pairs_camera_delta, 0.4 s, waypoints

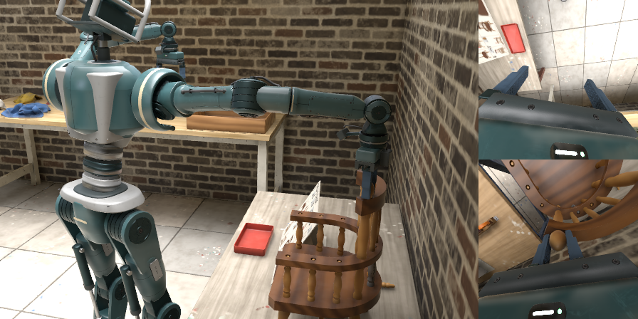R 324 80 1144, 0 95 32, 53 -27 80, 29. L -282 -324 1891, 0 95 32, -83 -18 53, 110. Base. Camera 965, 0 -95 -32

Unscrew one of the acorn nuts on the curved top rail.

R: position x=+0 y=+2 z=+2 rotation rx=+0.0 ry=+17.5 rz=+5.9 grip=+11 | L: position x=+0 y=-1 z=+0 | base forward=+0 left=+0 turn_left=+0.0
